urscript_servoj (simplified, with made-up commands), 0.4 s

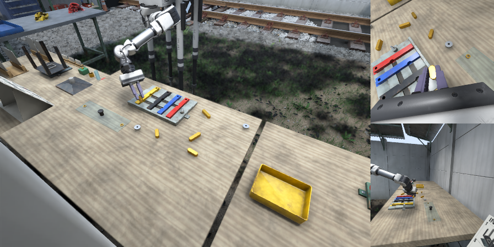R joints -64 108 110 86 116 71 -96, 830 375 89, 30 63 -71, 90 -43 0, 17. Torso joints 624. Base. Camera 1340 952 615, -61 -37 -70, -52 85 0
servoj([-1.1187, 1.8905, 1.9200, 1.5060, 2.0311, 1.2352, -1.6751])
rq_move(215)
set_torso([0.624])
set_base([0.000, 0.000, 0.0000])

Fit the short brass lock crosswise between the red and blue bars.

servoj([-1.2155, 1.8876, 1.9418, 1.4419, 1.9973, 1.3092, -1.7347])
rq_move(255)
set_base([0.000, 0.000, 0.0001])
